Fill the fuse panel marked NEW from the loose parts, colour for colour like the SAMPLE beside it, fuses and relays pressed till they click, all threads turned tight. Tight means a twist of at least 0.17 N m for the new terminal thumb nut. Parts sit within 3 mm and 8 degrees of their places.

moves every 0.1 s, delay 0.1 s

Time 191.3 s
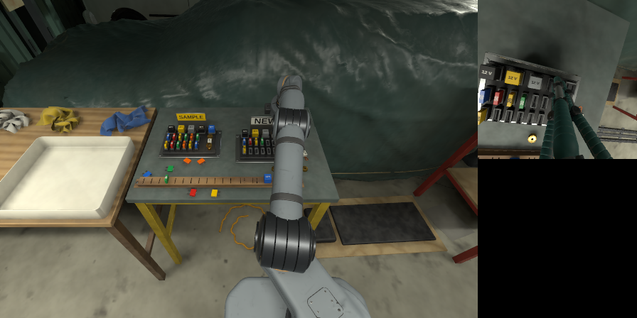C549 R546670451501592540551465579002e534596365 E500549

R499520496
R500502502500500500500
hold
hold
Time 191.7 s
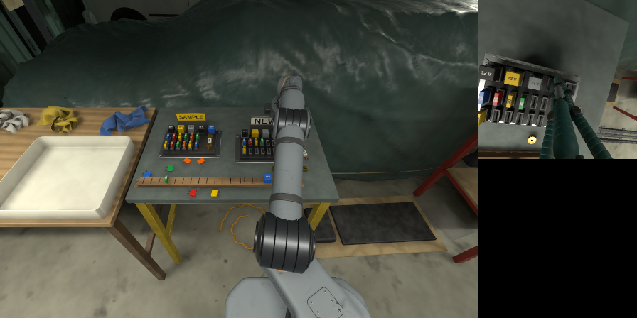C549 R546669451501592540551465579002e534596364 E500549

hold
R500502500
hold
R500500497499500500510
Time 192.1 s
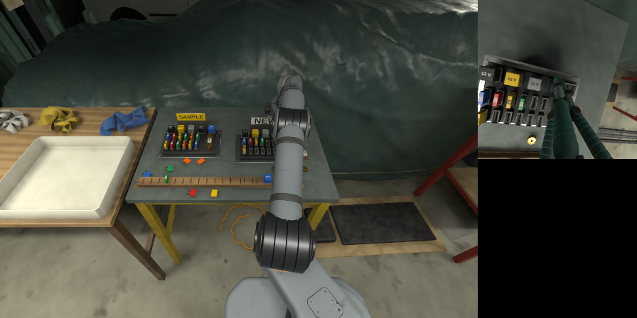C549 R546669451501592540551465579002e534596364 E500549

R499495492499500500506
R497492482498500500500
R493490467495500500500
R490493454492500500500
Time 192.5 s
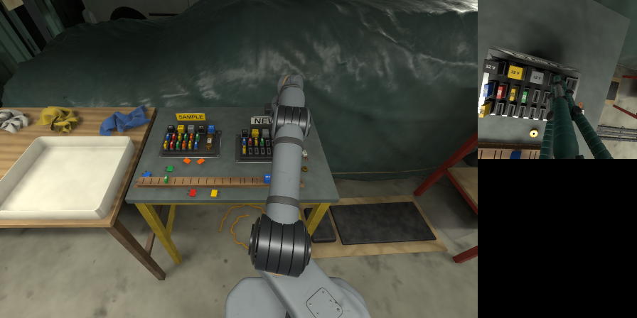C549 R545667445501592538551467580006e533592361 E500549

R488496445490500500500
R487499440489500500538e484476470
R486499438489500500500
R486499437488499500500
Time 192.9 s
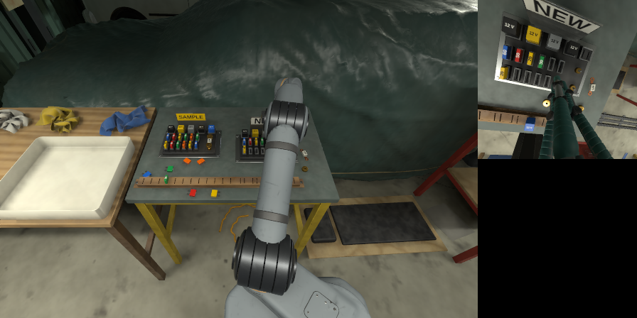C549 R539666422500597526551477583008e527581349 E500549

R487499438488499500500
R488501440488500500500
R488504442488500500500
R491507451489500499500
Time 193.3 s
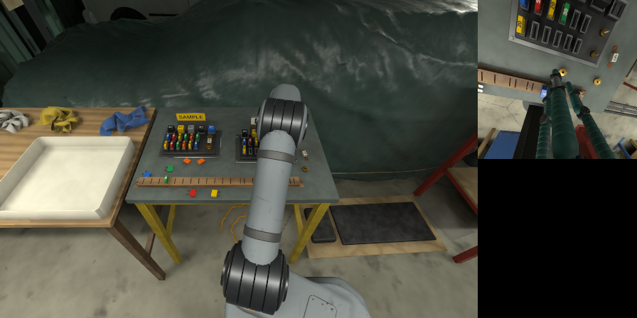C549 R533666396499599512550490586040e521571336 E500549

R495509466492500500500e496499491
R499508481495500500500
hold
R500501498
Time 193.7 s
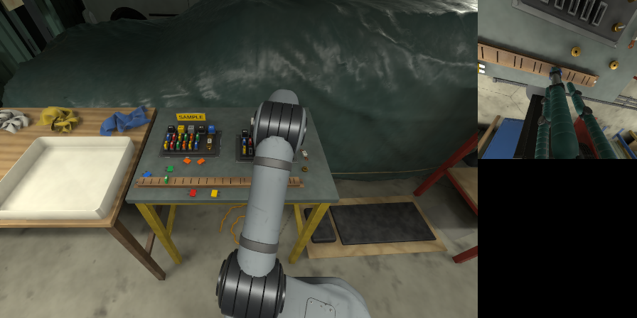C549 R531669384500600503550497587044e519568331 E500549

hold
hold
hold
R501504501e501507502
R502508502499500500500
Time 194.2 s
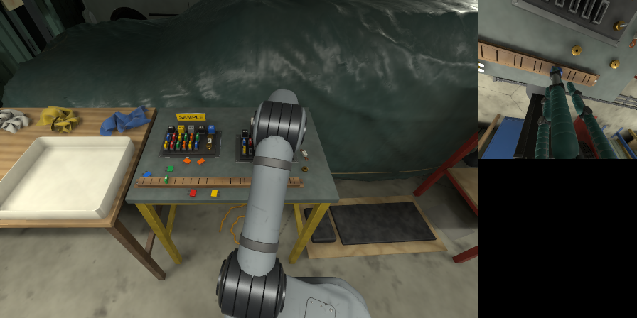C549 R531669383500600502550498587044e519569331 E500549

R503512502
R504513502499500500500
R504512500
R503509500
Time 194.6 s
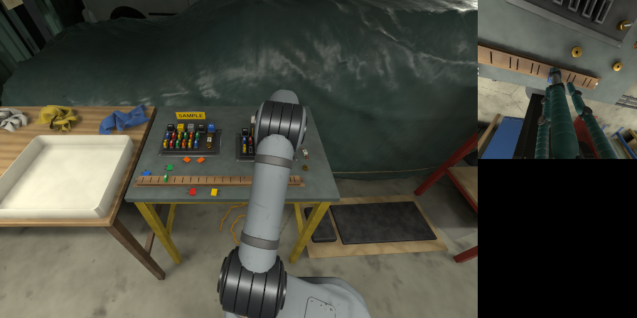C549 R533672384500600501550499587044e520570333 E500549

R501506500
R500504500
hold
hold
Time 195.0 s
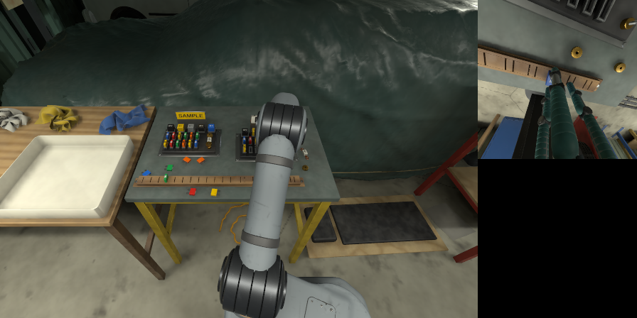C549 R533675384500600501550499587044e521572334 E500549

R500500500500500500488
hold
hold
hold
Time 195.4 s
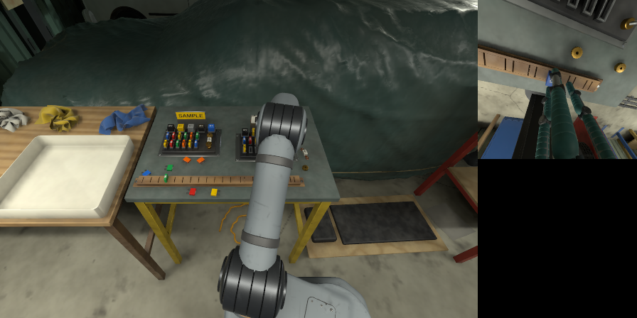C549 R533675384500600501550499587036e521572334 E500549

hold
R500500500500500500497
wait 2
R501490500500500500490
R501479501500500500490
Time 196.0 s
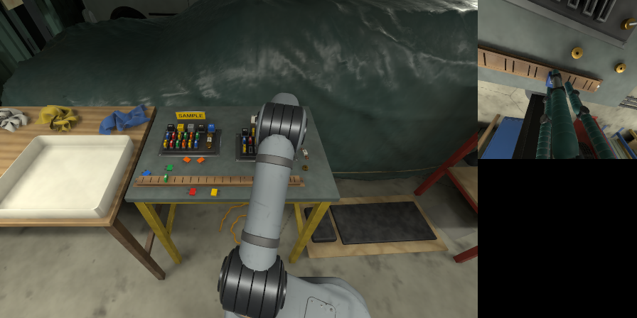C549 R533675384500600501550500587033e521572334 E500549

R503468507501500500490
R507465515502500500500
R513475529504500500500
R519489543505500501500
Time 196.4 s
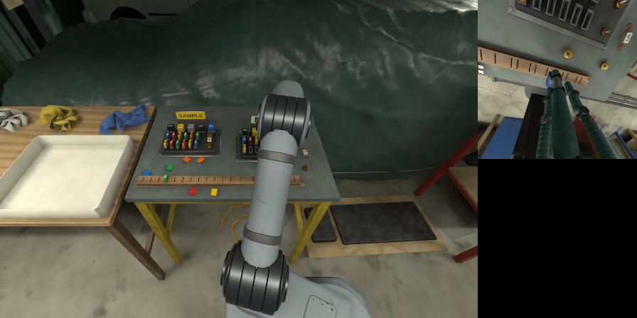C549 R536661389500600504550497586033e521566333 E500549

R523499552507500501500e518521527
R525501557509500500500e519523529
R525501557510500500500e521524530
R524501557510500500500
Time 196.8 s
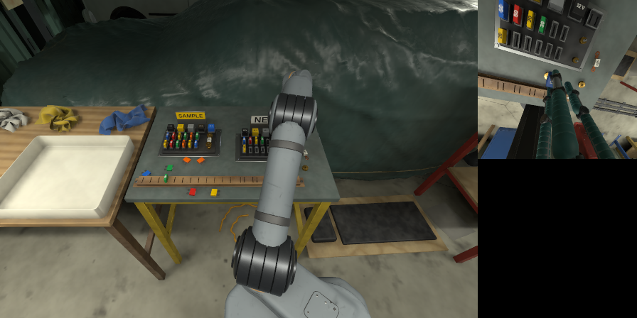C549 R545660411500599512550490586032e529573344 E500549

R525502558510500500500
R524502557509500500500
R522507551509500500500
R518513542508500500500
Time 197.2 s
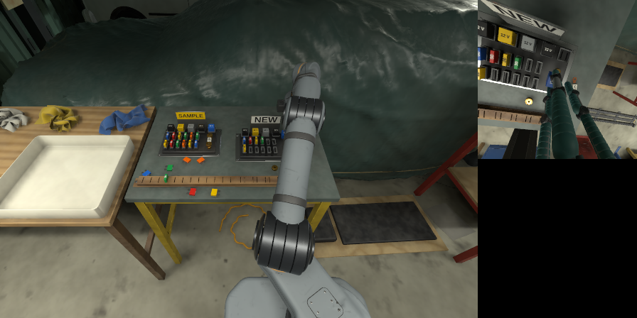C549 R556661434500597523550480584032e539584358 E500549

R510513527506500501500
R504510515
R501505506502500500500
hold
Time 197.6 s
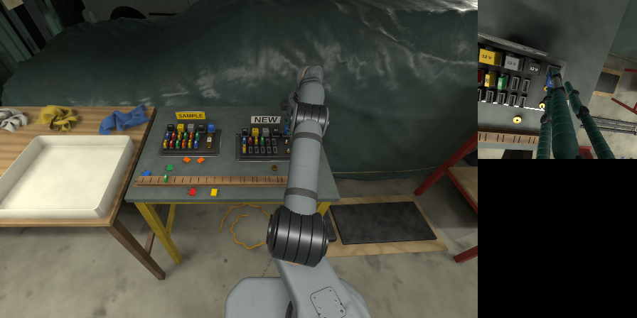C549 R560666444500596529550475583032e546593365 E500549

hold
hold
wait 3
R499501500
R499502501500500499500
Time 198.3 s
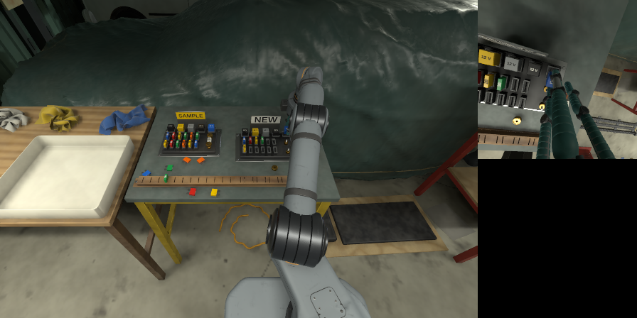C549 R560666444500596529550475583032e546594365 E500549

R499502501
R499502501
R500503501
R500503501
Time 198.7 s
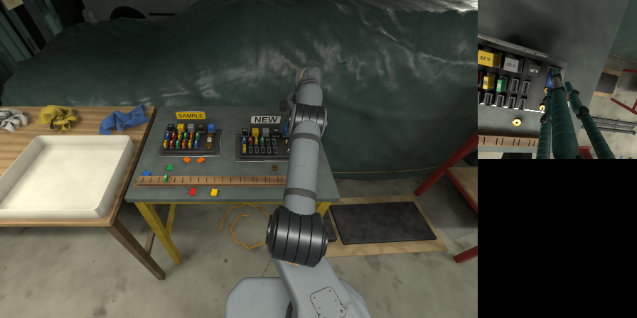C549 R560667444501596529550475583032e545594365 E500549

R501503501
R502502501
R501501501
R498500500
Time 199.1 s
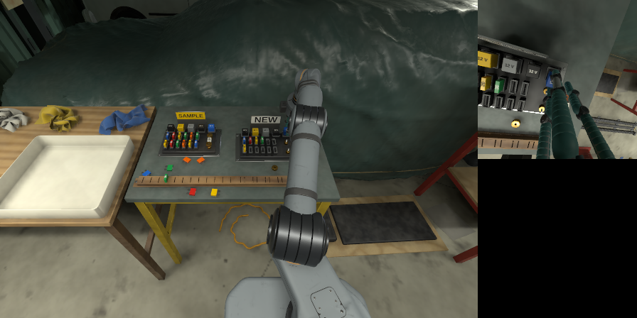C549 R560668445501596529550475583032e546595366 E500549

R498501500
R500501499
R501502499
R500503499
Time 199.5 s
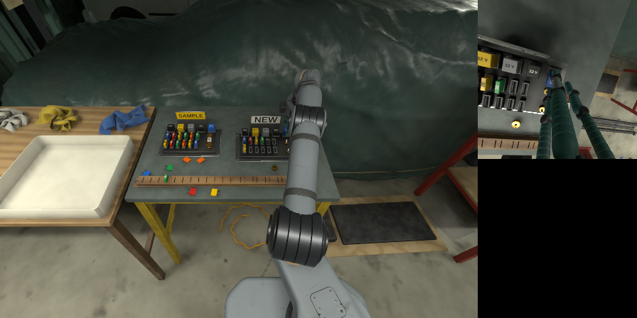C549 R560668444501596529550474583032e545595366 E500549

R499503499
R499504498
R499505497
R499506496
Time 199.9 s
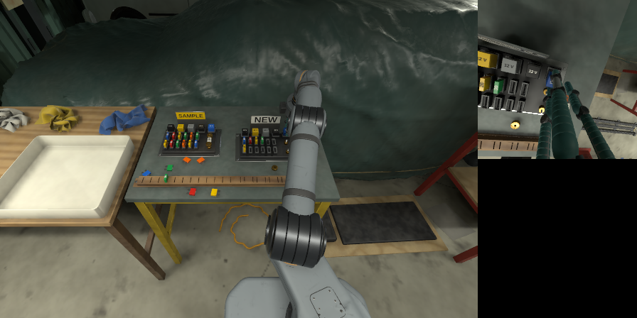C549 R560669445501595530550473582032e545595365 E500549

R499507496
R500500500500500500500
hold
hold
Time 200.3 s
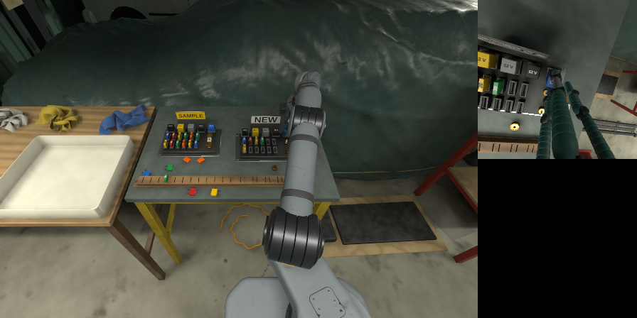C549 R560669445501595531550473582032e544595365 E500549

hold
hold
hold
R500500500500500500510
R500500500500500500508
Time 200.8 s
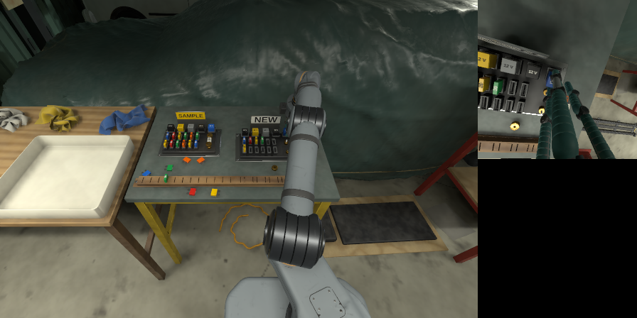C549 R560669445501595531550473582032e544595365 E500549

hold
hold
hold
R500499502
R500499504
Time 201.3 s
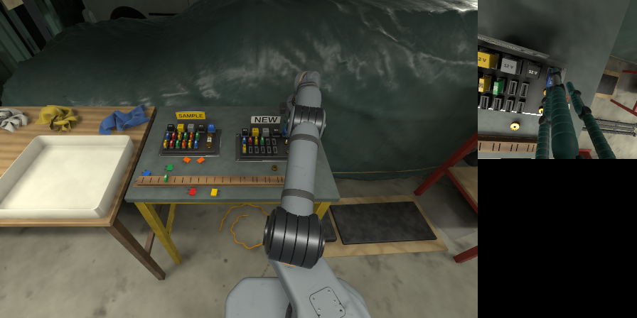C549 R560669445501595531550473582041e544595365 E500549

R500500504
R500500503
R500497501
R500493499
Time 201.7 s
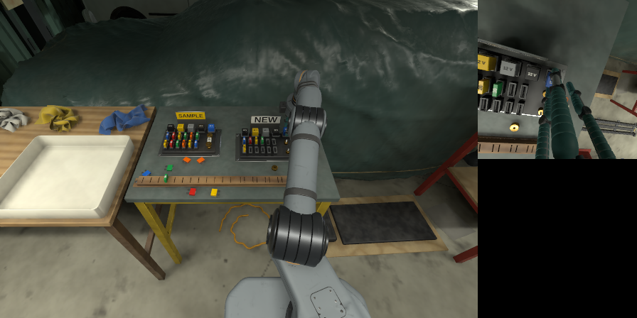C549 R560669446501595531550473582041e545596366 E500549

R500488496
R500485495500500500460
R499487496
R499492498
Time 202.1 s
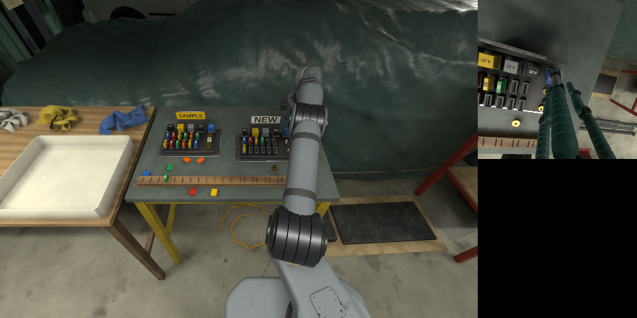C549 R560664445501595531550473582040e545592365 E500549

R499498501500500500500
R498501505501500501500
R497503508503501501500
R496504510503501501500
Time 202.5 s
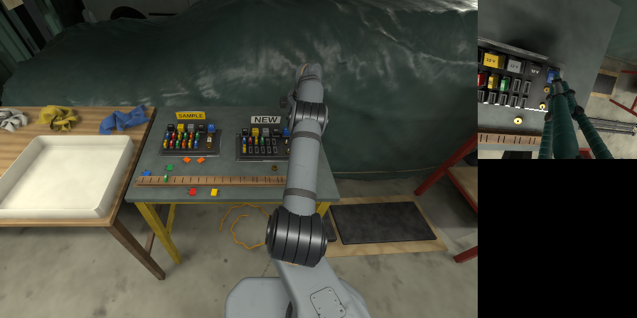C549 R559662445501595531550472582010e545592365 E500549

R495504509503500500500
R498503507502500500500
R498501503
R500499501501500500500
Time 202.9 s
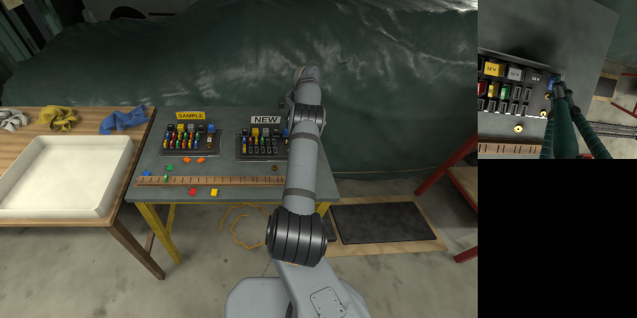C549 R558664449500594535551470581002e544594365 E500549

R500500500
hold
hold
R500502500
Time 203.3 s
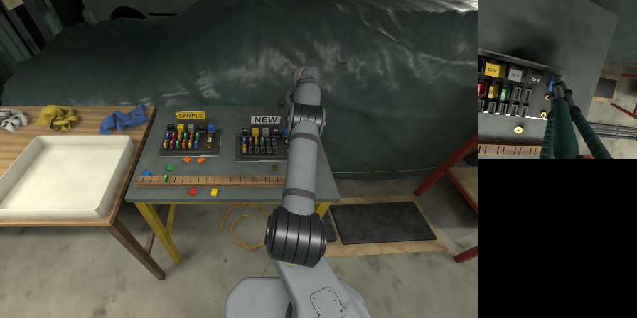C549 R558664449500593536551469580002e544594365 E500549

R500504500
R500506500
R500506500
R500505500
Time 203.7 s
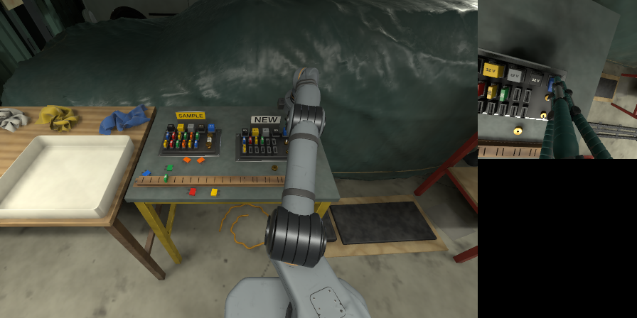C549 R558665449500593536551469580002e544595365 E500549

R500506500
R500508500
R500508500
R500510500
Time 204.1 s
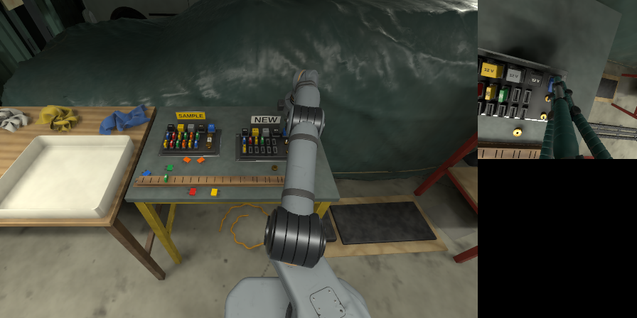C549 R558666449500593536551469580002e544595366 E500549

R499512500
R499514499
R499516498
R499518498
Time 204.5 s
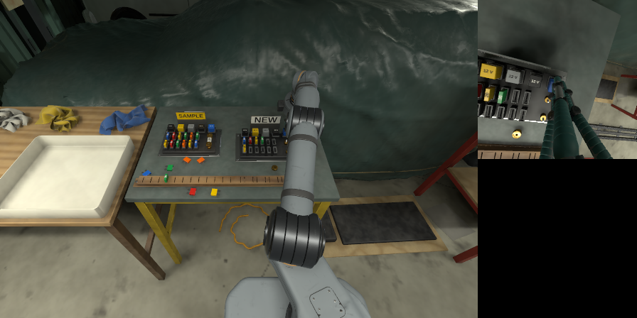C549 R558667450501593537551468580002e544596366 E500549

R500520497
R500502502500500500500
hold
hold
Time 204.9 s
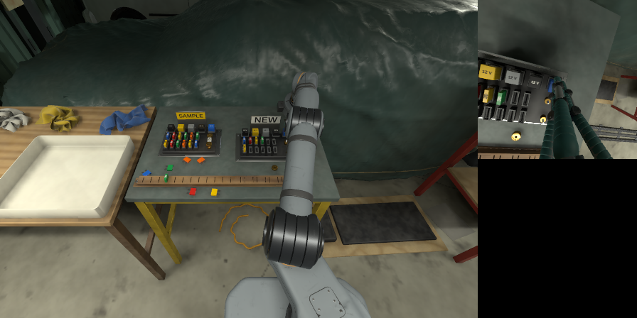C549 R558667450500592538551467579002e543596365 E500549

hold
hold
hold
hold
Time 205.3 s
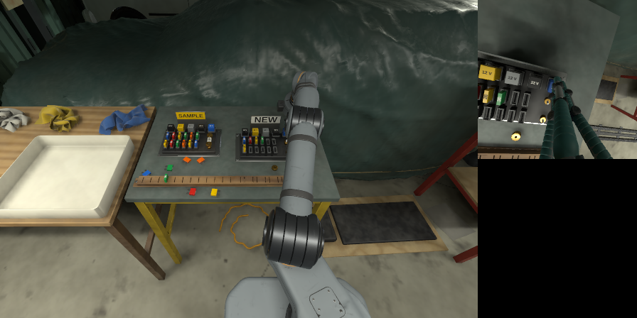C549 R558667450501592538551467580002e543596365 E500549

R500501501
R500502503
hold
R500504502
R500503500
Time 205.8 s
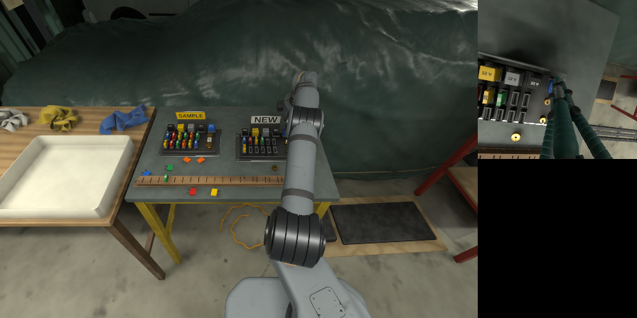C549 R558667451501593538551467580002e544596366 E500549

R500503497
R500504495
hold
R500505498
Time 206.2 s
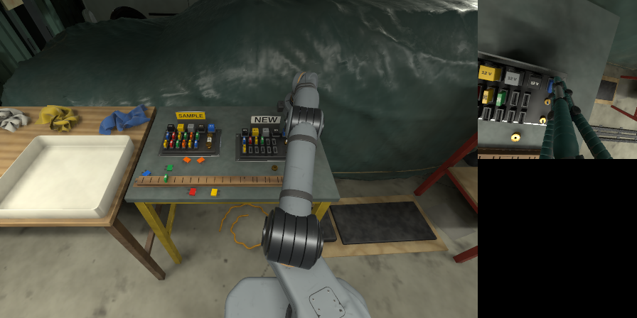C549 R558667450501592539551466579002e543595365 E500549

R500506501
hold
R500507502
R500508501
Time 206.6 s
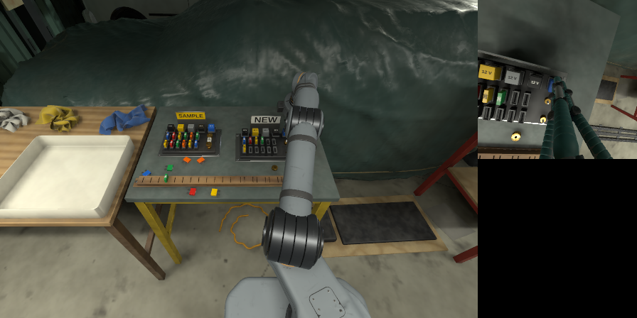C549 R558668450501592538551467579002e543596365 E500549

hold
hold
R500508500
R500505498499501500510
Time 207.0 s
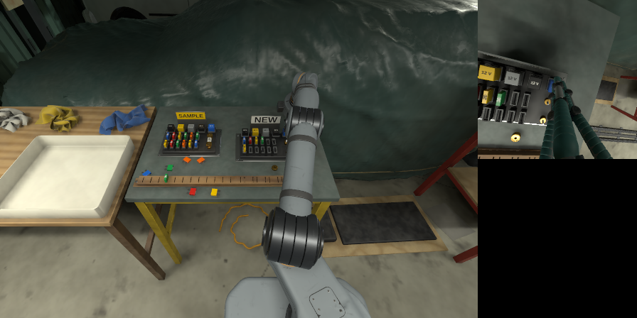C549 R558668451501592539551466579002e543596365 E500549

R498499493498502501506
R491492486498506502500
R479488478498514505500
R466488471497522508500
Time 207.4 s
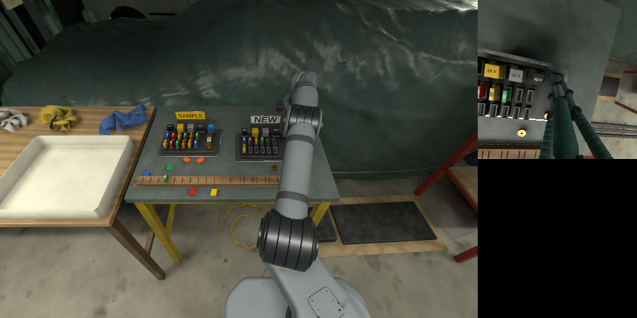C549 R555666446501593537557469576006e541593362 E500549

R457493466495530510500e464486478
R452498463493534511538
R450500461493536511500
R451499461493536510500
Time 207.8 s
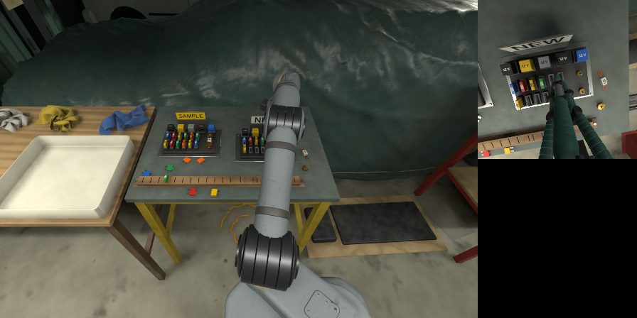C549 R537664432500595531588485545011e527586353 E500549

R450499461493536510500
R450500461494537509500
R450500461494537508500
R450499461493537507500e469497478
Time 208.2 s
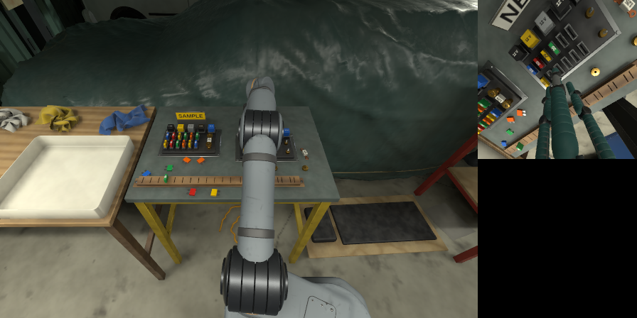C549 R515664416500597523600501493044e512581342 E500549

R451499462493537507500e471500479
R450500462494537506500
R450500462494536505500
R450500461493536504500
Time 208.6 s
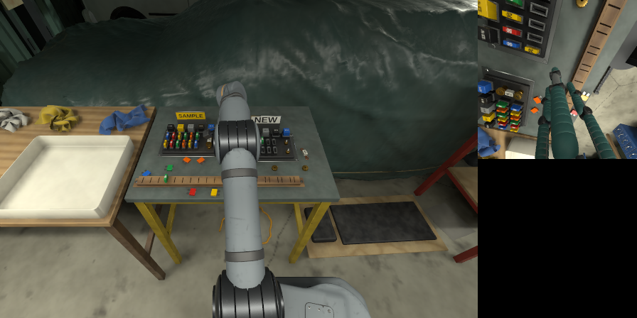C549 R494663400500599515581509442044e499580332 E500549

R451500462493537503500
R451500463494537502500
R451501463495537502500
R455504465495534502500
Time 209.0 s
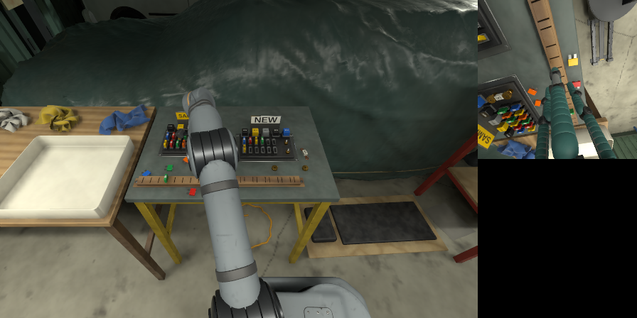C549 R472663384500600506538505408044e488579324 E500549

R462511470495529501500e480511488
R473519479496521500500e485515492
R486523490498511500500e491516499
R495522496e497513499
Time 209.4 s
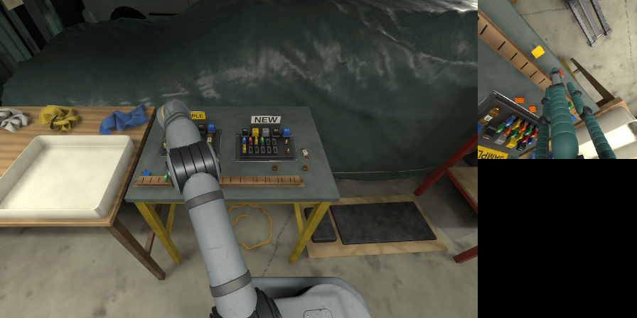C549 R458669373500600500501500400044e479583319 E500549

R500516499e500510499
R500510500e500506501
hold
R500502500
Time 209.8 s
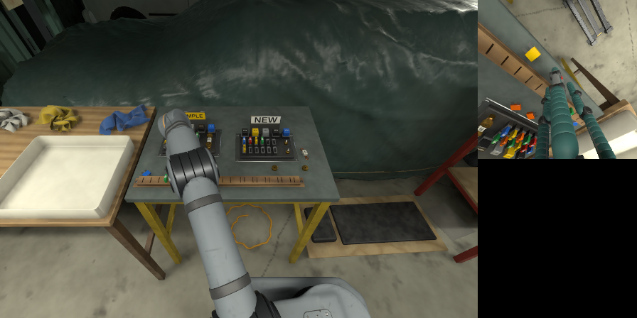C549 R457675372500600500500500400044e478588319 E500549

hold
hold
hold
R500500500500501500464
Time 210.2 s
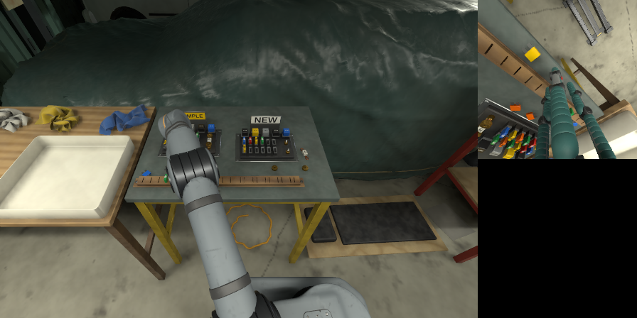C549 R457675372500600500500500400044e478588319 E500549

R500501500
R500503501
R499504501
R499505501
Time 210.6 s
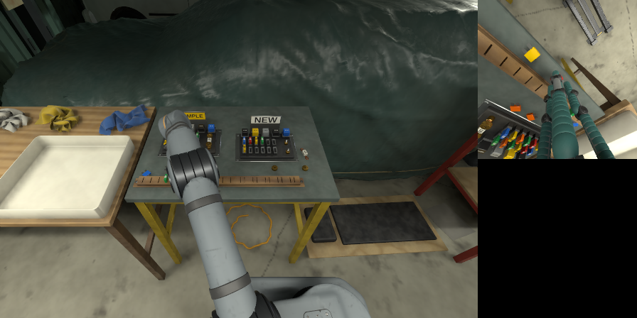C549 R457676372500600500499500400024e478588319 E500549

R498505501
R499505502
R499504502
R499505502
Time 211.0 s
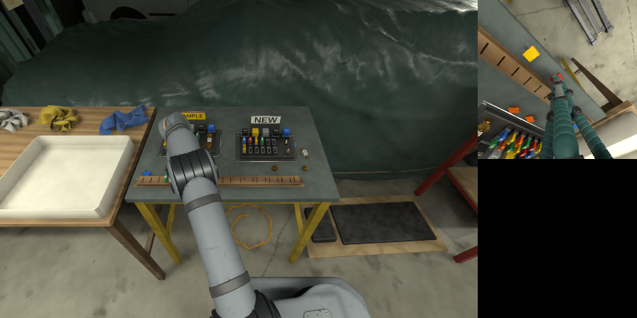C549 R456678373500600500499500400006e477590320 E500549

R499505501
R499505501
R499504501
R499504501
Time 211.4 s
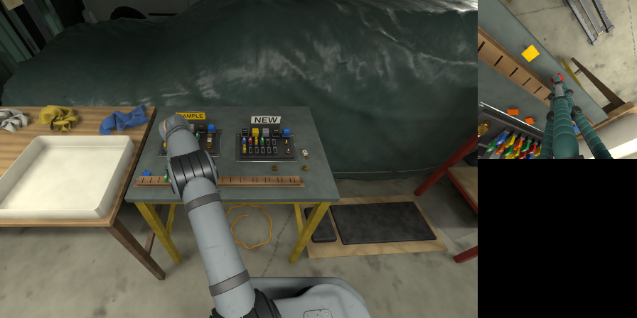C549 R456680373500600500499499400006e477591321 E500549

R499504501
hold
R500503500
hold
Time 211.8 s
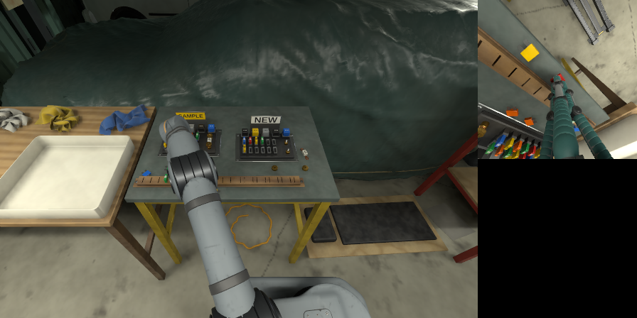C549 R456682374500600500499500400006e477592321 E500549

R500503500
R500502500
R500502500
R500503499
R500500500
